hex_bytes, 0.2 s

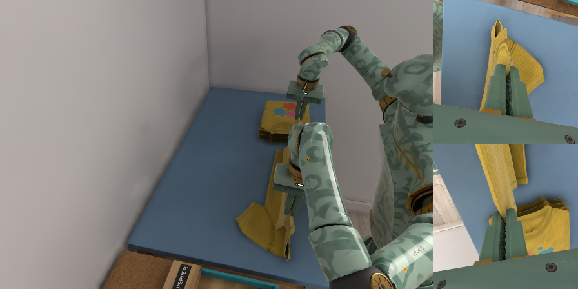R 266 619 918, -6 100 5, -97 -7 25, 3. L 163 616 506, -9 100 -3, -97 -8 24, 3. Base. Camera 1614, -2 63 78, 100 3 0

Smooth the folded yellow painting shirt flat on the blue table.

80580085784C7F87F4FC280380D8588527F7804FE3800800800
